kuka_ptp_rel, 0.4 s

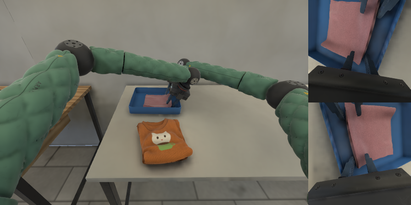R joints 91 35 -89 76 -63 83 -141, 909 -141 34, -19 42 -88, 4 90 43, 32. L joints 106 5 -108 87 90 -96 74, 789 -134 35, 20 40 -89, -3 -91 -42, 32. Torso joints 461. Base. Camera 154 -7 442, 85 -3 -53, -4 -100 0

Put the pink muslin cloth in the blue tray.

R: PTP_REL {A1 0.57, A2 -0.05, A3 0.32, A4 -0.05, A5 0.24, A6 0.65, A7 0.33}
L: PTP_REL {A1 0.60, A2 0.15, A3 0.61, A4 0.07, A5 0.44, A6 -0.69, A7 -0.24}
